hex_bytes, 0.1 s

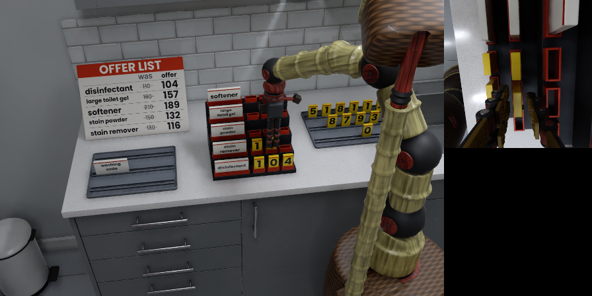R 142 1019 1296, 0 100 1, -11 -1 99, 26. Base. Camera 1142, -2 63 78, 100 3 0

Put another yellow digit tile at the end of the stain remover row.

7CC810737800800800CD5800800800
